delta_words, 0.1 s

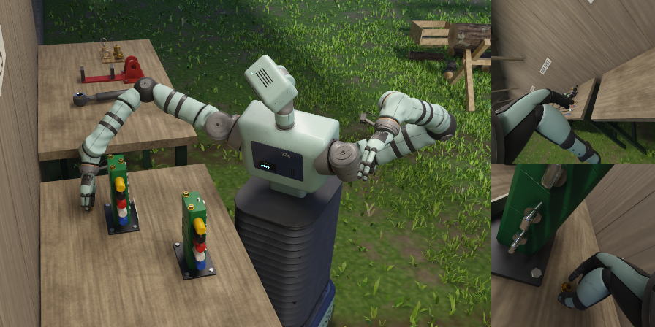R -486 1145 1616, 0 100 0, -15 0 -99, 14, tips 13 21 104, 13 58 105, 5 37 63. L 345 757 1262, -14 94 -30, 43 33 84, 81, tips 13 11 103, 20 -88 105, 5 -90 105. Base. Camera 1157, 2 51 86, 100 -4 0

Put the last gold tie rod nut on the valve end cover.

R right 0 close 6t500505500i500496500m500499500 L right 0t500500500i500498499m500500500 B500500500
